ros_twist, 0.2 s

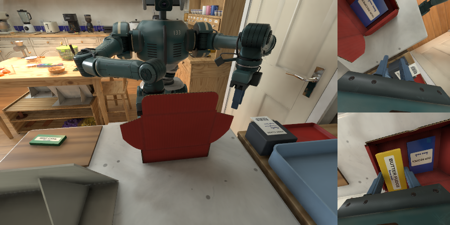R 538 -74 94, 0 0 -100, -2 100 0, 55. L 535 209 181, -2 1 -100, -72 69 2, 30. Base. Camera 981 -83 448, -83 10 -54, 12 99 1

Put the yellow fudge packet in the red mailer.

right_twist: {linear: {x: 0.011, y: 0.037, z: -0.190}, angular: {x: 0.00, y: 0.00, z: 0.00}}
right_gripper: {position: 0.049}
left_twist: {linear: {x: 0.000, y: 0.000, z: 0.000}, angular: {x: 0.00, y: 0.00, z: 0.00}}
left_gripper: {position: 0.030}
cmd_vel: {linear: {x: 0.000, y: 0.000}, angular: {z: 0.00}}
